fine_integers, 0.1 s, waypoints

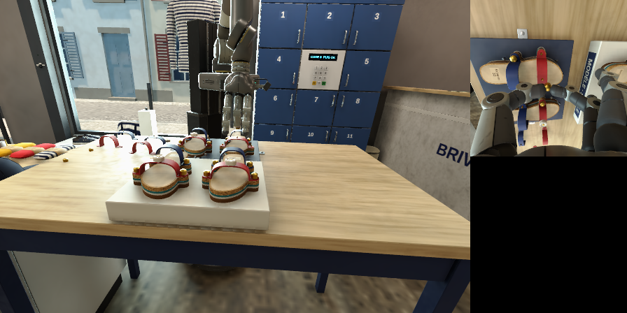R 429 -292 114, 9 -11 -99, 63 -77 14, 6, tips 0 -17 158, 30 95 176, 0 13 160, -30 95 177. Base. Camera 932 -823 284, -65 67 -36, 71 70 3
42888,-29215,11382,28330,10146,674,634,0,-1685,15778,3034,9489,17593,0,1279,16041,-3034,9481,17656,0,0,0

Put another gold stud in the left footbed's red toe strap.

45399,-26467,10157,28513,9683,692,0,0,-1157,15504,3034,9480,17595,0,398,15593,-3034,9569,17605,1,0,3
